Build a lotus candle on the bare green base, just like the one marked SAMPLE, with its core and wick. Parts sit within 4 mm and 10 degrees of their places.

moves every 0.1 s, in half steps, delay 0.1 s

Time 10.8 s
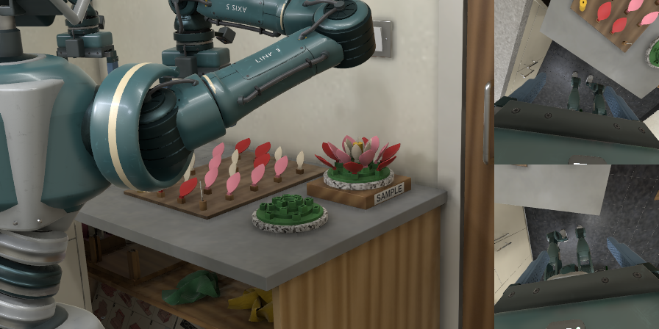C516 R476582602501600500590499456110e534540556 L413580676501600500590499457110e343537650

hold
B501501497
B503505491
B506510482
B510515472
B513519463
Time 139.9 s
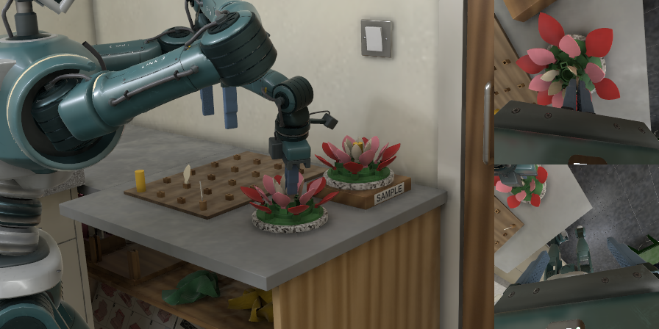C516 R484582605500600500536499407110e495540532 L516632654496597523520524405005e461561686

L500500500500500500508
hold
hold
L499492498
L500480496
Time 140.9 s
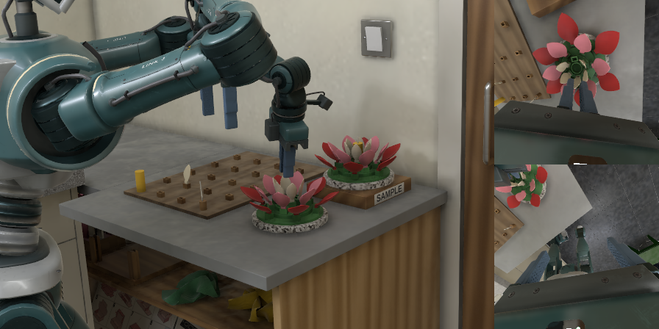C516 R484582605500600500536500407110e495540532 L511621659491597522537524410013e458555693

L426484594503422501500
L422492599503416501506
L420496601501414502500e431486596
L420500601502414504500
L422500599502414504500
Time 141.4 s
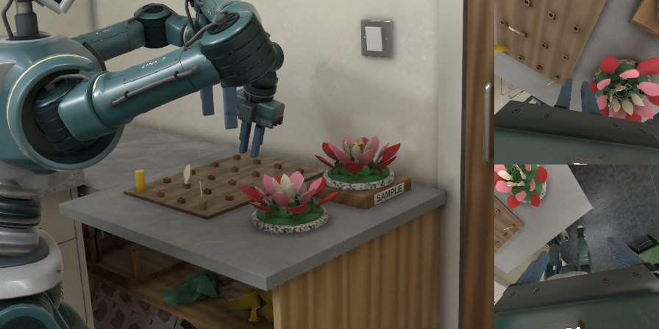C516 R484582605500600500536500407110e495540532 L490618686477597511589525462019e441551720

L422502599499414503500
L424502600499414503500
L425504597502414504500
L426510594502416504500e389508552
L430524584499422503500e395514540
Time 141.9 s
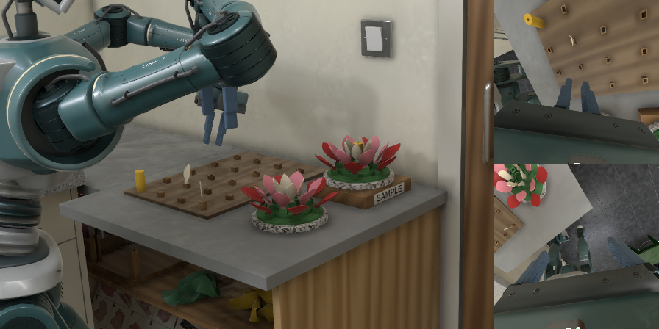C516 R484582605500600500536500407110e495540532 L469620713475596490588527538019e412553739

L438540567499434503500
L453546543501452502500
L475540518500474500500
L490526502500492500500
hold
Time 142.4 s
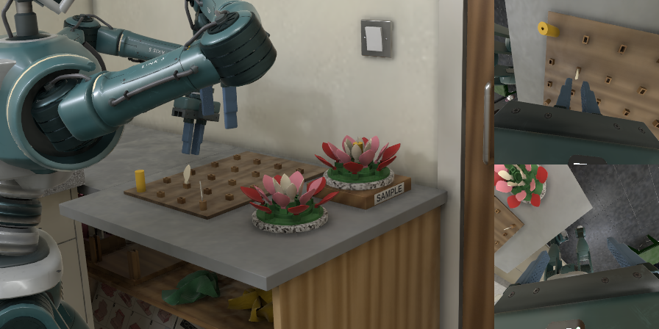C516 R484582605500600500536500407110e495540532 L459629722480596480568528568019e398558744

hold
hold
L497514499500502500500
L497530497500504500500
L493540494
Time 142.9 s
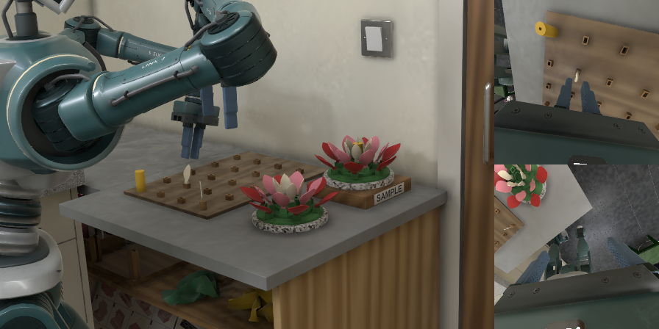C516 R484582605500600500536499407110e495540532 L458633722480596480569528567019e398559744

L492540493
L493530494
L496518495500500500482
hold
L499502498
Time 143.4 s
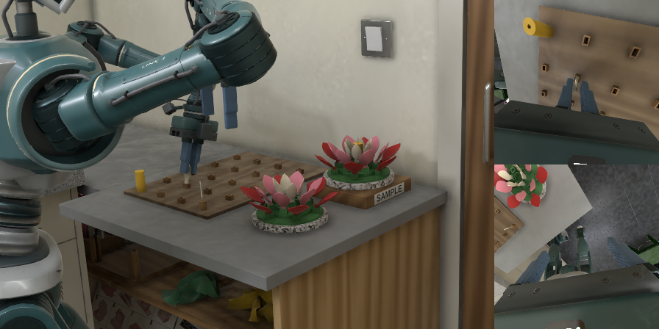C516 R484582605500600500536499407110e495540532 L457640721480596480569528567006e399561744

hold
hold
hold
L500498500
L500486500
L502468499
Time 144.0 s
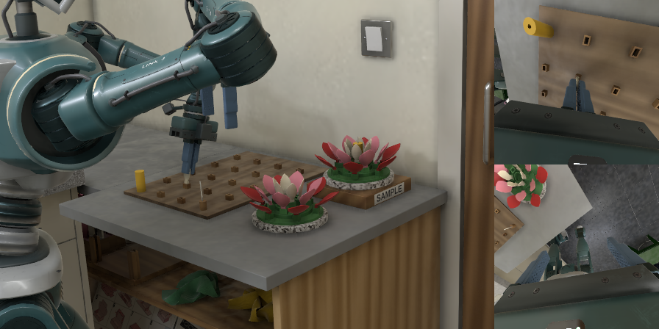C516 R484582605500600500536499407110e495540532 L457639721480596480569528567005e398561744

L505436496e491476500
L513410490e497464497
L532398473
L550398456501502502500
L570416440502502499500
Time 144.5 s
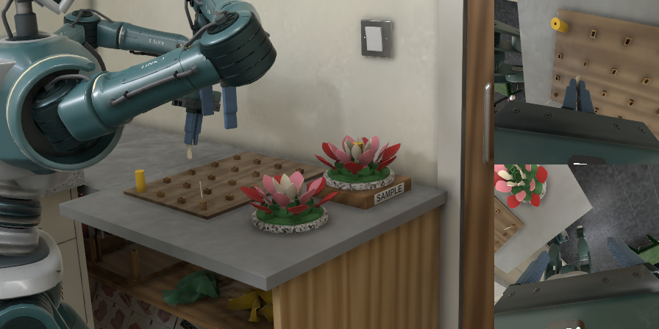C516 R484582605500600500536499407110e495540532 L463615715480596481569528567005e402553742

L584438427502502499500
L590462418502502499500e602470454
L595478414e603478445
L598490415501502497500e603488436
L598502415e599496427
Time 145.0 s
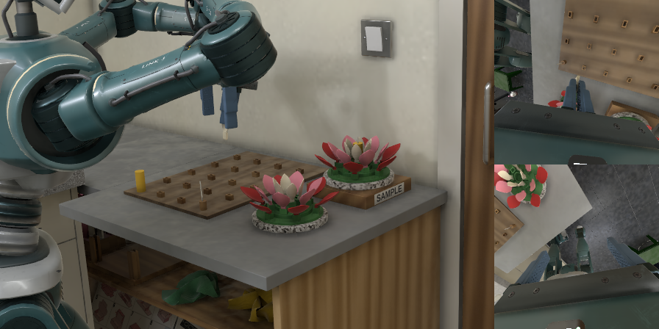C516 R484582605500600500536499407110e495539532 L488605693480596483571527566005e429546729

L599512414501502497500
L598522415501502497500
L595538418500502496500
L587556426500502496500
L567574444501502497500
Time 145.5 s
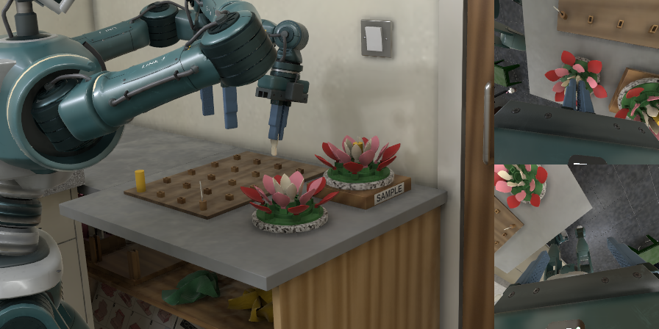C516 R484582605500600500536499407110e495539532 L511611672480597483572526564005e450550709

L545582463
L525568482
L509546496501500497500
L503524501
hold
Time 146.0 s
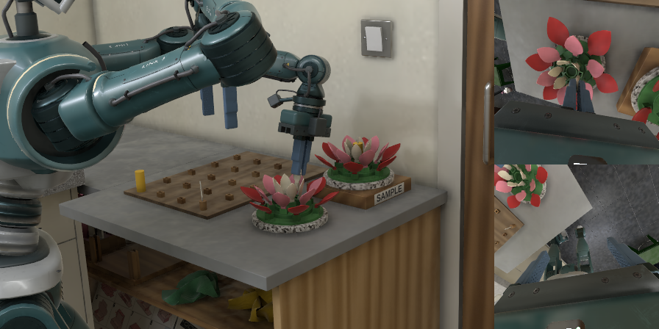C516 R484582605500600500536499407110e495540532 L520627664481597484573525564005e459562693

hold
hold
L500504504
L500510504
L499516503
L500516500
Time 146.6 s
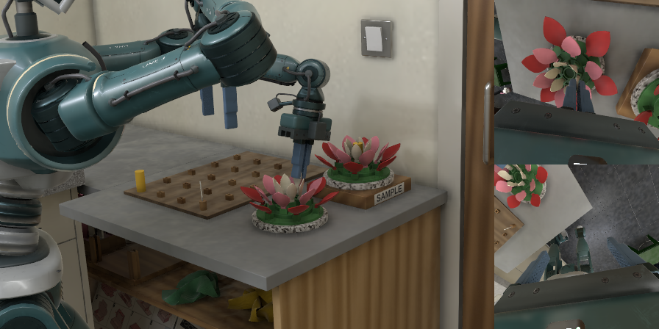C516 R484582605500600500536499407110e495540532 L520629665481597484573525564005e459564694

L500516500
L501516502
L501510502
L501504502502498499500
hold
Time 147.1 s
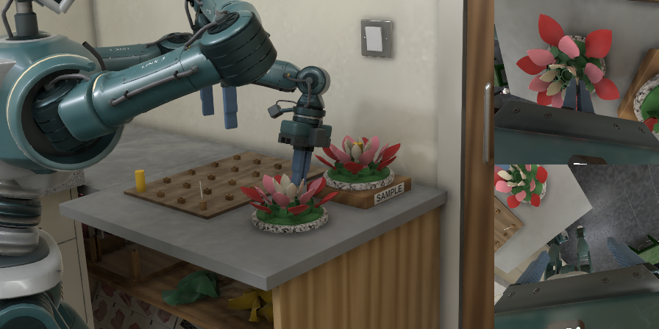C516 R484582605500600500536499407110e495540532 L520632665481597484572525564005e459565693

hold
L501500502500500500510
L501500502500500500508
hold
hold
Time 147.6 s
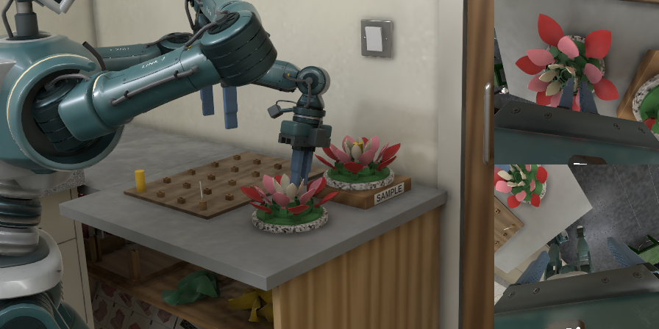C516 R484582605500600500536499407110e495540532 L520632665481597484572525565013e459565693

L501498497
L503486501
L504474505
L497464508
L484460514502498499500
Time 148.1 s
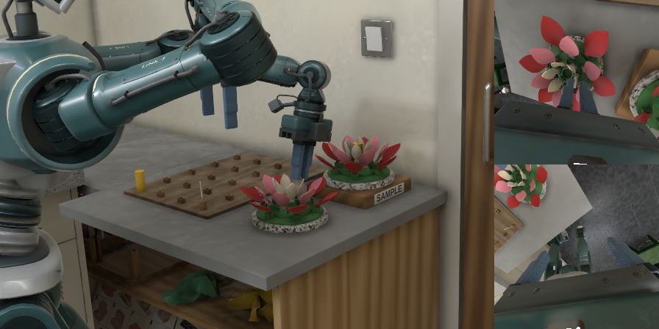C516 R484582605500600500536500407110e495540532 L520627666481597484572525565013e459563694

L459464527504494498500
L433472541503490497500e449448591
L410478553505486496500e427448605
L395484560505482496500
L389490561505482496500
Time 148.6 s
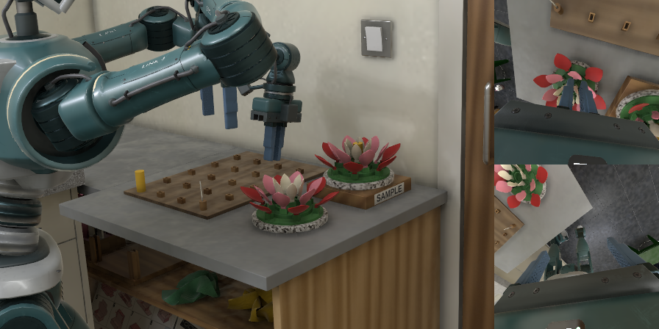C516 R484582605500600500536500407110e495540532 L501620678487598486566519573013e443550718

L390494562506482495524
L390496562506482495500
L388498563507482497500
L388502563507482497500e380498556
L391504564507482497500e377504544
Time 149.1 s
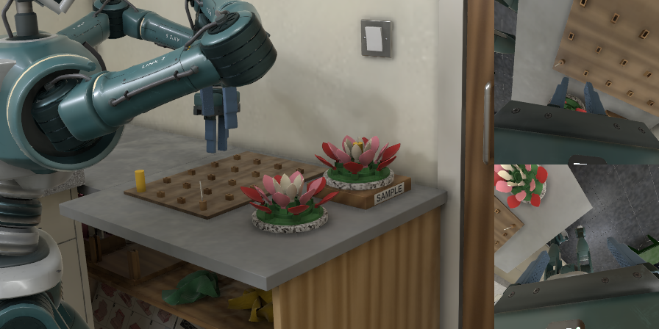C516 R484582605500600500536500407110e495540532 L471619695495599491553510584037e412547738

L391506564507482497500
L388508563508482499500
L390514562506484499500
L393522563508484499500
L403534557508484499500
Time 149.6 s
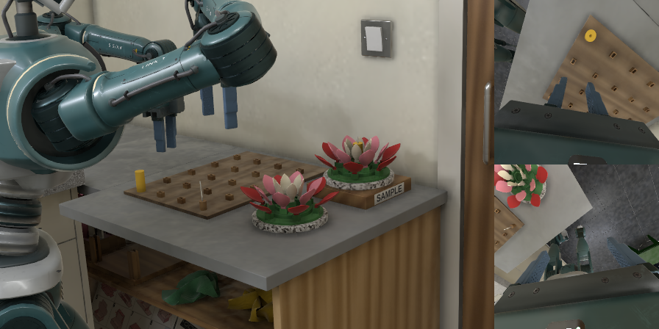C516 R484582605500600500536500407110e495540532 L441622712500600497539503592037e373559744

L418542548506486499500
L447542533504490500500
L474534516
L489522505
hold
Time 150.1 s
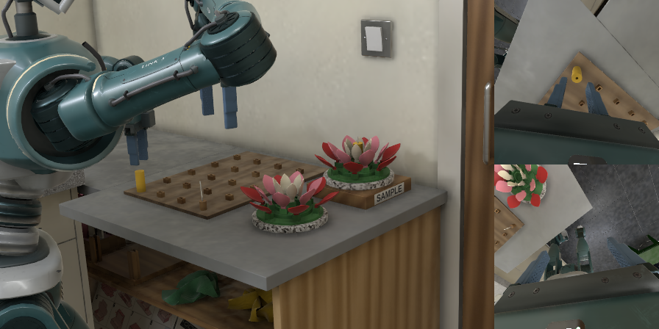C516 R484582605500600500536500407110e495540532 L429631719501600500532500595037e357569739

hold
hold
L501510502501500502500
L501520502
L500526500
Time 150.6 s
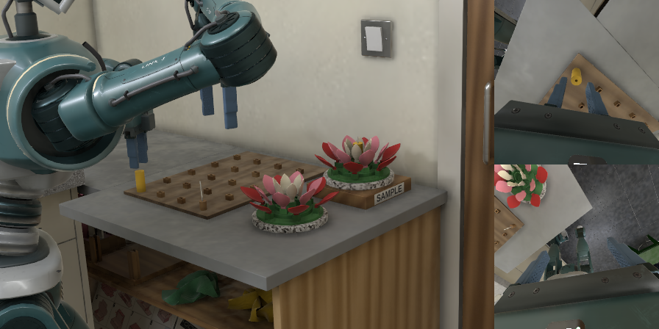C516 R484582605500600500536499407110e495540532 L429634719500600500532500595037e357569739

L500524500
L500520500
L500512500500500500480
L500506500
hold
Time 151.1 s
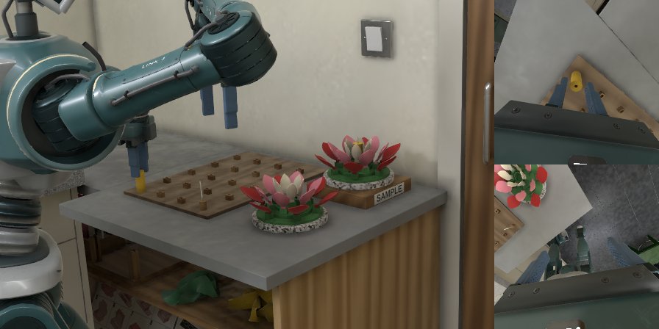C516 R484582605500600500536499407110e495540532 L429638719499600500532500595025e359569740

hold
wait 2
L500498500500500500495
L500486500
L502470499
L505444496
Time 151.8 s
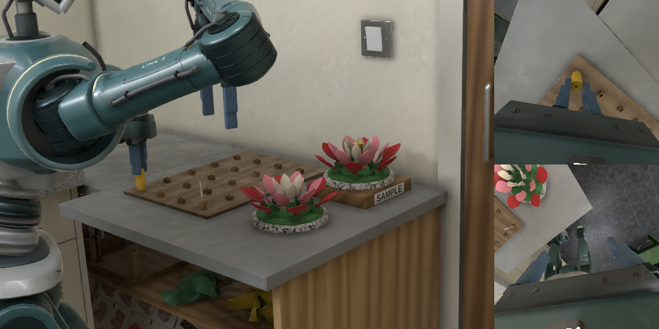C516 R484582605500600500536499407110e495540532 L429635719500600500532500595021e358569740

L514420492
L530408480
L549406467
L569420454
L585442445e620438514
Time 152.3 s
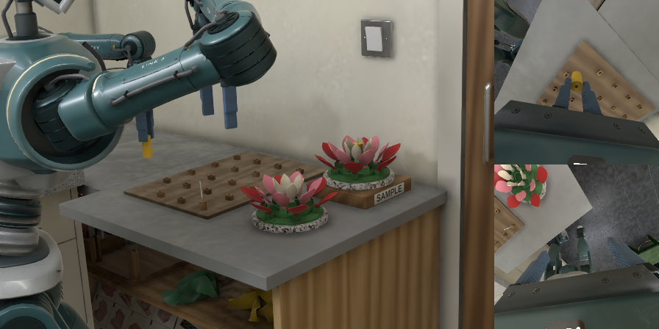C516 R484582605500600500536499407110e495540532 L437614713500600500532500595021e366563742

L594468436
L599486432
L603496432
L603500432
L603502432e620474455
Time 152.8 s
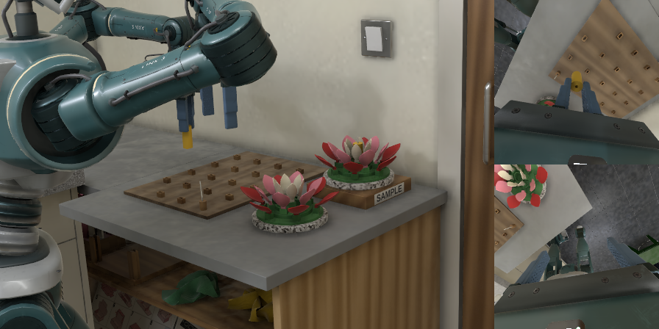C516 R484582605500600500536499407110e495539532 L466607693499600500532500595021e408547739

L603502432e613478445
L601502433
L601504433
L604508434
L602516435
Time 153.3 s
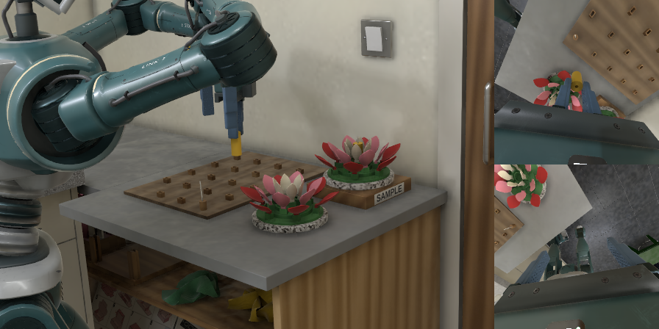C516 R484582605500600500536499407110e495540532 L494608674499600500532501595021e437545722

L597534439
L589552445
L566568462
L543576479
L521562493
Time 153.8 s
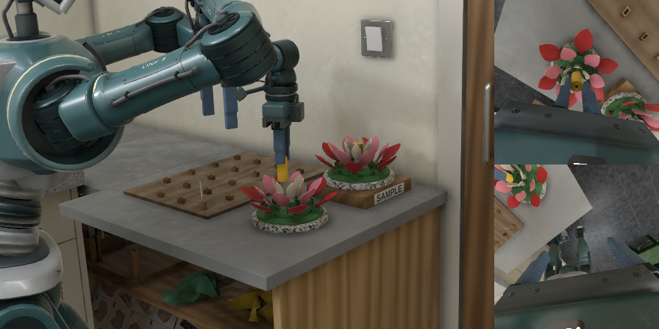C516 R484582605500600500536499407110e495540532 L514622660498600499532501595021e454555703

L508540503
L502520505502498499500
hold
L501500502
hold
hold
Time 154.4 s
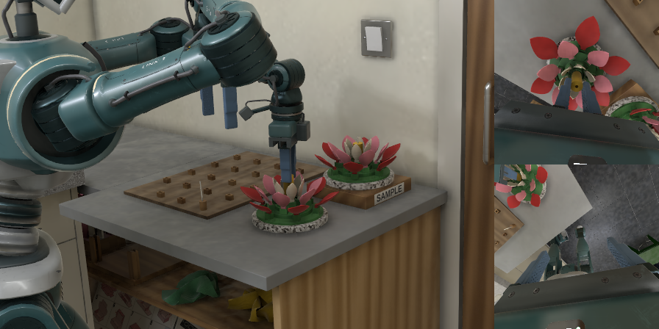C516 R484582605500600500536499407110e495540532 L515628660499600500532500595021e455558702

hold
L498498501
hold
L500504500
L500510500
L500514500
L500514500
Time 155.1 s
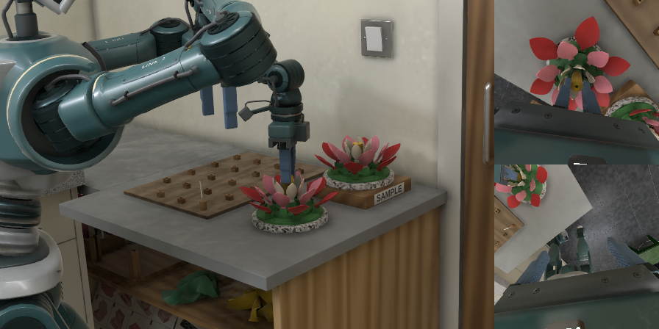C516 R484582605500600500536499407110e495540532 L515629660499600500532500595021e455559702

L500512500
L500508500
hold
hold
L500502500500502500510
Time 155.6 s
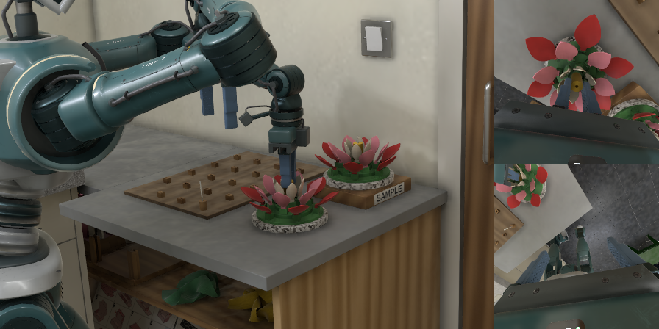C516 R484582605500600500536499407110e495540532 L515631660499600500532500595021e455560702

L500502500500502500507
L500502500500500500500
hold
L500492500
L500482500e499482498
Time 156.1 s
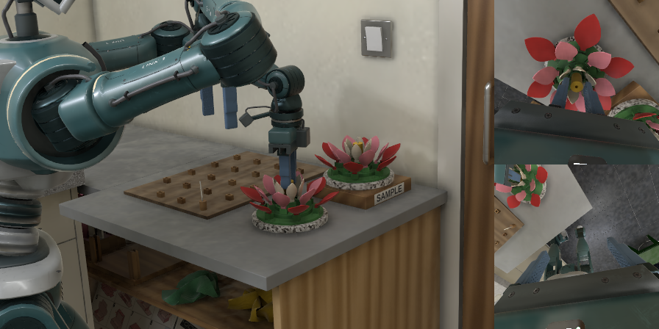C516 R484582605500600500536499407110e495540532 L515630660499600500532500595028e455559702

L493472503
L478466510
L452468519
L424476532
L406486540500500500490
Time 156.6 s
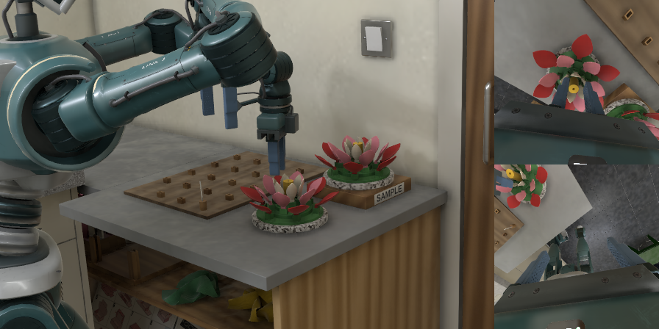C516 R484582605500600500536500407110e495540532 L505623664500600501532500595028e448552711

L395494545
L393502544500500500500
L393508544
L400514541
L414524534
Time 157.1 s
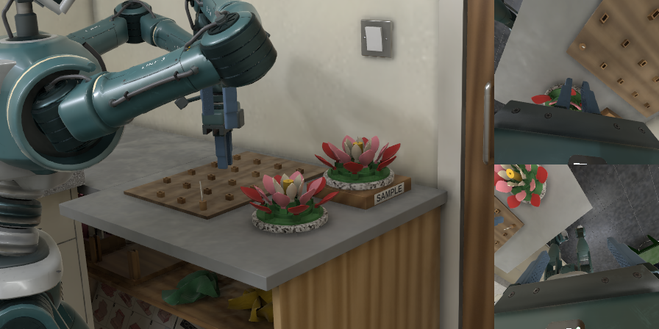C516 R484582605500600500536500407110e495540532 L477624676501600501532499595018e428550730

L441530524
L468530512
L489520505
L496510502
hold
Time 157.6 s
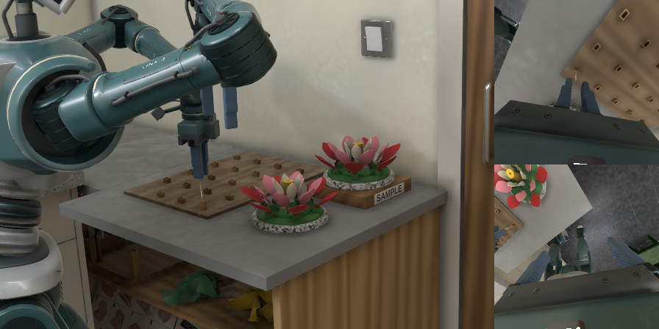C516 R484582605500600500536500407110e495540532 L468630680500600501532499595018e422553735

hold
hold
L499506498498500501500
L497514499
L497518499
L499516498e505500498
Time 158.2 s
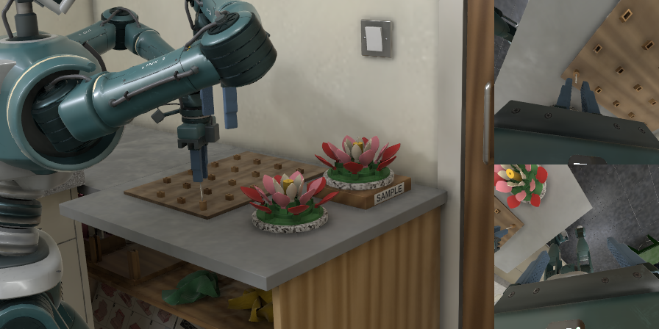C516 R484582605500600500536499407110e495540532 L468632679500600500532500595018e423554735

L500514500
L500508500499500498482
L500504500
hold
hold
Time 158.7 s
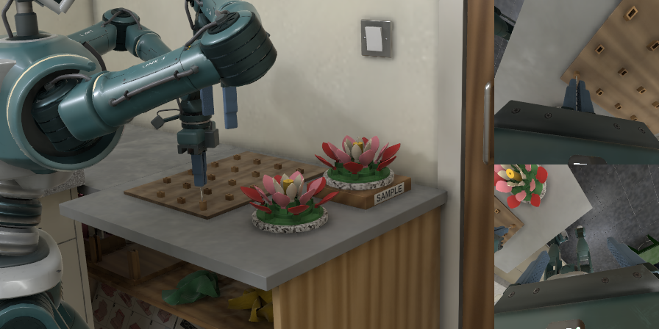C516 R484582605500600500536499407110e495540532 L468634679501600499532500595002e423554735

L500498500
L500486500
L502468499
L505440498
L514416496501500502500
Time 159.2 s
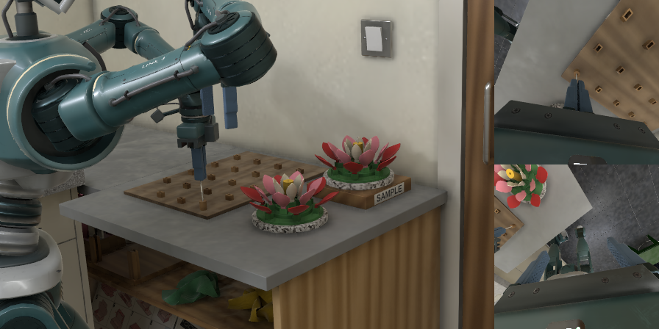C516 R484582605500600500536499407110e495540532 L468627679501600499532500595001e422551735

L539410485
L568418472501502502500
L593442463502500504500e570468442
L607468456502500504500e585482427
L615488453e588500419
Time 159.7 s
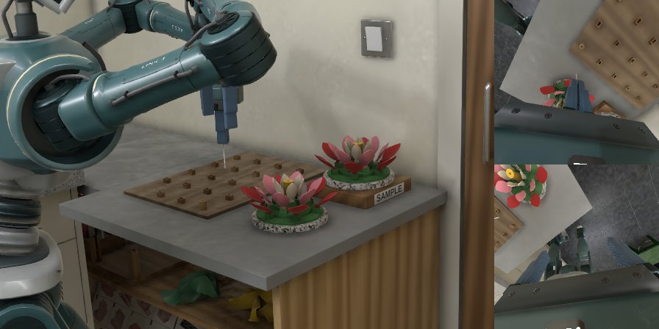C516 R484582605500600500536499407110e495540532 L488608671498600500533500595001e435543722

L617500452501500502500
L606512457
L591520464
L562522477502500499500
L532522488
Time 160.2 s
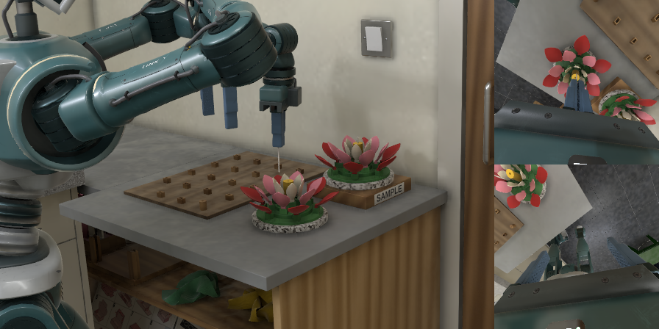C516 R484582605500600500536499407110e495540532 L513611660496600501533501595001e453548701

L514516496
hold
hold
hold
L499506503498500496500
L500512504
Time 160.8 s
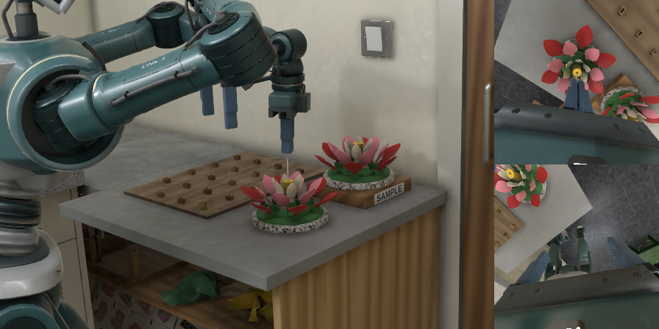C516 R484582605500600500536499407110e495540532 L515613660497600501533500595001e454549701

L500514504499500498500
L501516502
L500522500
L499526498
L499532498
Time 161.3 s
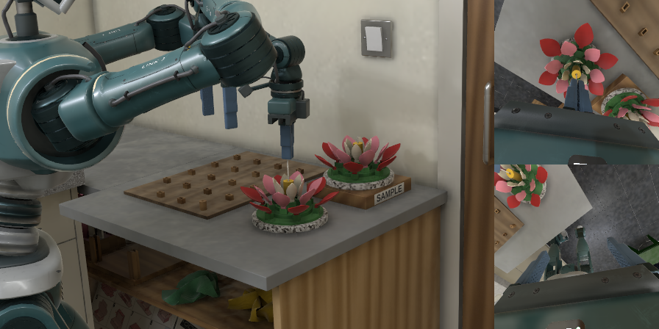C516 R484582605500600500536499407110e495540532 L515617661498600500533500595001e454552701

L500536500
L500534500
L500528500
L500520500
L500512500
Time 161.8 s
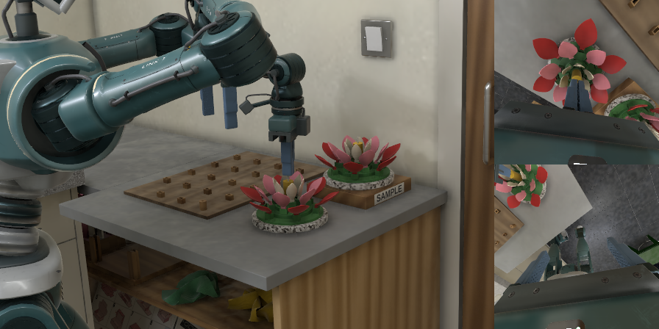C516 R484582605500600500536499407110e495540532 L515625660498600500533500595001e455556701

hold
hold
L500502500500500500511
hold
hold
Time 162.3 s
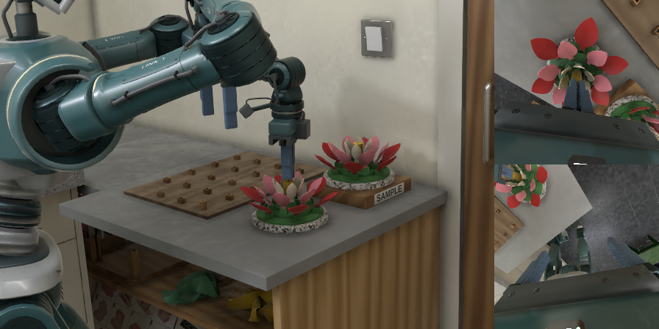C516 R484582605500600500536499407110e495540532 L515627660498600501533500595012e455557701

hold
L500492500
L501476502
L500454500
L497434499
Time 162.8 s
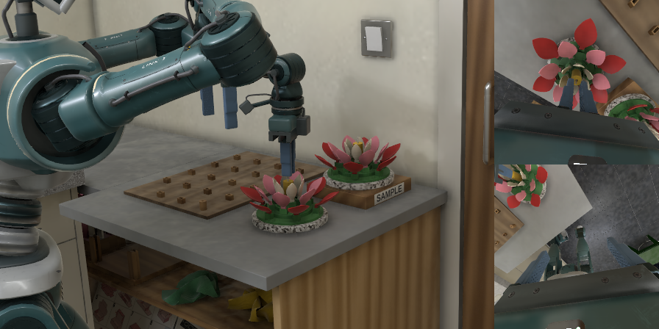C516 R484582605500600500536499407110e495540532 L515622660498600501533500595012e455554702

L491420500500500500528
L482416499
L463422497
L442436498e467452530
L425454494
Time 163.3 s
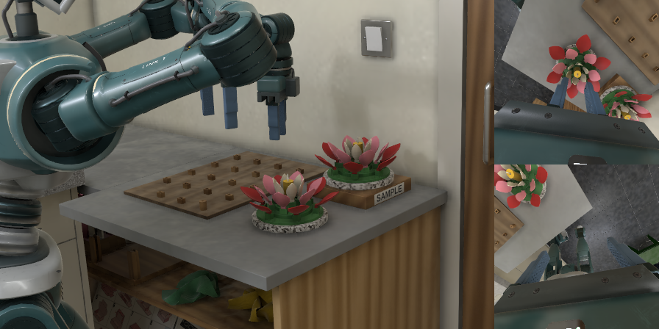C516 R484582605500600500536500407110e495540532 L507601660499600501533500595040e449542706

L412474494
L416488494
L434494495
L459498496
L482500499
